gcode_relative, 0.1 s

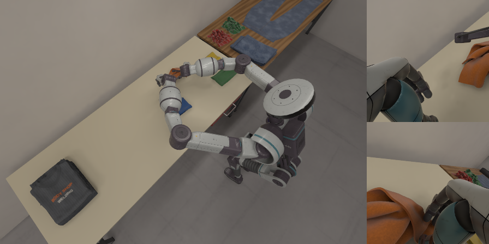R 953 -95 826, 8 -13 -99, 49 -86 16, 28, tips 22 35 152, 29 82 154, 6 84 154. L 938 198 921, 3 0 -100, -98 17 -3, 38, tips 21 -29 153, 29 -87 154, 6 -88 155. Base. Camera 218 776 2178, 28 -33 -90, -73 -68 2

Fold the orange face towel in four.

T1 G91 G1 X0.3 Y-0.7 Z0.1 A-0.4 B-0.2 C0.0 S15.2
T1 M100 (index) 0.0 -0.9 0.1
T2 G91 G1 X0.0 Y0.0 Z0.0 A0.0 B0.0 C0.0 S38.1
